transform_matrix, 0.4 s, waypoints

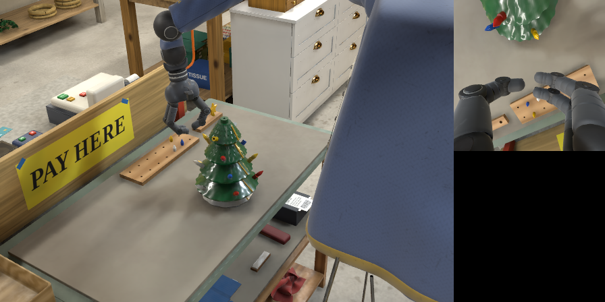R 805 -337 154, -18 4 -98, 56 83 -7, 15, tips 0 -20 159, 15 18 160, -15 18 160. Base. Camera -152 899 1070, 46 -70 -54, -85 -53 -3
matrix: -0.810 0.558 -0.183 0.805 0.561 0.827 0.038 -0.337 0.173 -0.072 -0.982 0.154; gripper: 0.015; thumb: 0.000 -0.020 0.159; index: 0.015 0.018 0.160; middle: -0.015 0.018 0.160
base: 0.000 0.000 0.000

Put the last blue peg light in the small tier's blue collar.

matrix: -0.763 0.608 0.219 0.908 0.621 0.784 -0.013 -0.415 -0.180 0.126 -0.976 0.068; gripper: 0.014
